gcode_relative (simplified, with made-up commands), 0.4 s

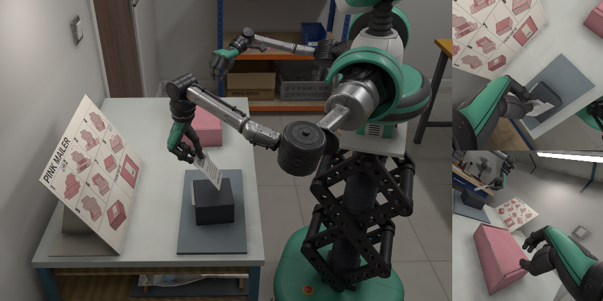R 578 -131 161, 18 54 -83, 27 78 56, 20, tips 15 29 125, 24 64 125, 6 65 125, -10 40 66, -22 39 60. L 415 412 199, -56 -16 -81, -78 -23 59, 0, tips 14 -42 124, 24 -51 126, 5 -53 124, -10 -43 56, -22 -41 51. Base. Camera -5 1266 901, 30 -76 -58, -93 -37 0

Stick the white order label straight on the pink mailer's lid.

T1 G91 G1 X0.0 Y0.0 Z0.0 A0.0 B0.0 C0.0 S20.7
T2 G91 G1 X-16.6 Y-30.3 Z-1.3 A-0.6 B2.0 C-15.9 S0.0
